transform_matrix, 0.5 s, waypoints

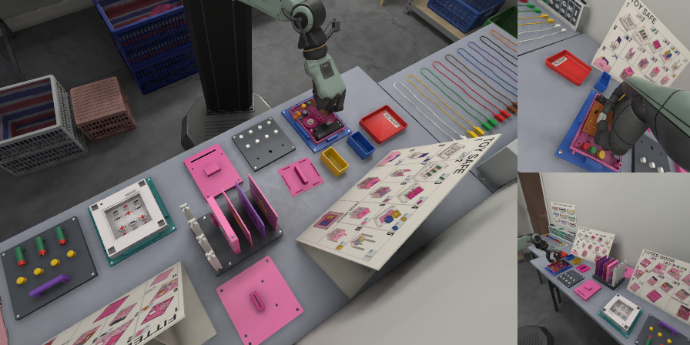R 416 317 60, -2 1 -100, 91 42 -1, 8, tips 22 37 129, 24 72 131, 8 55 75, -14 52 68. Base. Camera 988 53 770, -45 5 -89, 9 100 1
matrix: -0.424 0.905 -0.018 0.416 0.906 0.424 0.011 0.317 0.018 -0.012 -1.000 0.060; gripper: 0.008; thumb: 0.022 0.037 0.129; index: 0.024 0.072 0.131; middle: 0.008 0.055 0.075; ring: -0.014 0.052 0.068
base: 0.000 0.000 0.000

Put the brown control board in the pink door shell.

matrix: -0.422 0.906 -0.014 0.420 0.906 0.423 0.005 0.310 0.010 -0.011 -1.000 0.046; gripper: 0.000; thumb: 0.022 0.043 0.126; index: 0.025 0.066 0.128; middle: 0.008 0.054 0.076; ring: -0.013 0.051 0.068
